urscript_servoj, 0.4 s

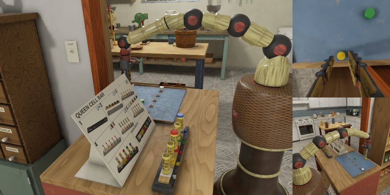R joints 17 61 10 42 1 68 3, 817 -245 72, -1 1 -100, 35 94 1, 40. Torso joints 263. Base. Camera 750 1093 595, -3 -91 -42, -100 5 -4
servoj([0.3050, 1.0627, 0.1738, 0.7282, 0.0097, 1.1787, 0.0513])
rq_move(177)
set_torso([0.263])
set_base([0.000, 0.000, 0.0000])

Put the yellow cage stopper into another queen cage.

servoj([0.3071, 1.0821, 0.1754, 0.7163, 0.0054, 1.1599, 0.0512])
set_base([0.000, 0.000, -0.0002])
